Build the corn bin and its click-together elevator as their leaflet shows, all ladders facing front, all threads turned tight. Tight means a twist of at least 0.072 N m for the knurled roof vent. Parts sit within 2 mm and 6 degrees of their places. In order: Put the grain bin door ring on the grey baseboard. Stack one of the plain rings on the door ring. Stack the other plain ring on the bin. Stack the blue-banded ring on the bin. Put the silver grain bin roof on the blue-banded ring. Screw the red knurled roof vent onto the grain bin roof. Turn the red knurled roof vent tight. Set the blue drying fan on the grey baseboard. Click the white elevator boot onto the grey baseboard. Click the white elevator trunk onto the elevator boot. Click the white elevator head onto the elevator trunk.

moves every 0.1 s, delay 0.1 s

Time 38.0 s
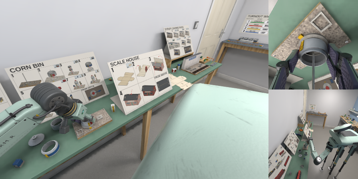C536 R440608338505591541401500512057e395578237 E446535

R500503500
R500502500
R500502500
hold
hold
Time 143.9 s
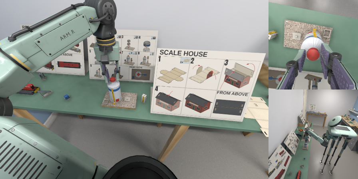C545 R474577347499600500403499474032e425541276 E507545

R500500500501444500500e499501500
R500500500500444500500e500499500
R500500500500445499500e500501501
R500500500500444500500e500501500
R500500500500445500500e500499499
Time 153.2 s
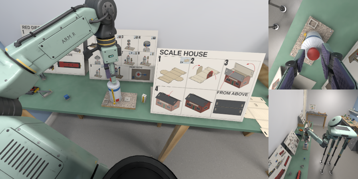C545 R475577347499600500460500592035e424546279 E507545

hold
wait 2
R500487500501500499500e502492497
R498476500501498499503e504487496
R487479499502495499500e500492491
R474493500502493498500e492504484
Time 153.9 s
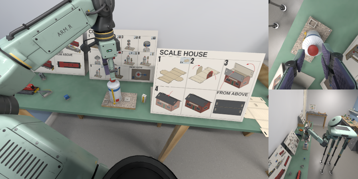C545 R473570347500600501457499590035e425542277 E507545

R459504500503492497500e486513477
R453512499503493497500e485515474
R450518499502493497500e488508468
R450520500502492497500e491506470
R450521500502492498500e491513475
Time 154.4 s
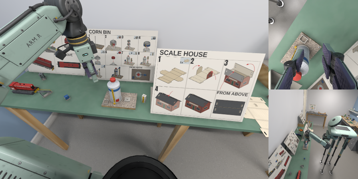C545 R449576347506600506445498583038e419548263 E507545

R450522500503493498500e490519480
R451522500502493497500e491520482
R451522500502493497500e493518486
R451523500502493498500e494519488
R453524500502493498500e495518490
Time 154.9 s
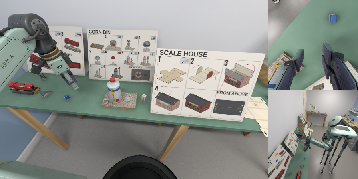C545 R425587346510599510435499576038e415556256 E507545

R456526500502492497500e496517491
R462526501502492497500
R475524502502494498500
R488521503502495498500
R497512502
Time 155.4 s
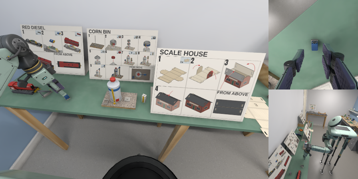C545 R406601347514598515426500567038e412567252 E507545

R499504501
hold
hold
R502508501500499500500
R503516502
R504519503
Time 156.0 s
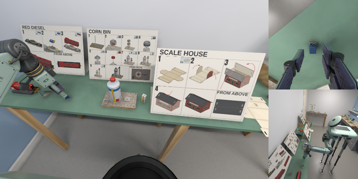C545 R406603347514598516425500566038e412568252 E507545

R503515503e500504498
Re500500498
R500502500
hold
R500501500500500500470
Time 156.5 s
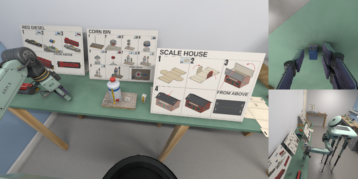C545 R407609348514598516424500565038e412571252 E507545

hold
hold
hold
hold
hold
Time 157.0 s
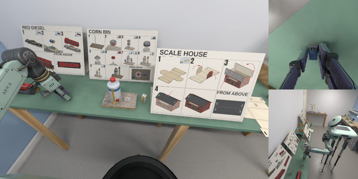C545 R407609348514598516424500565016e412571252 E507545

hold
hold
hold
hold
hold
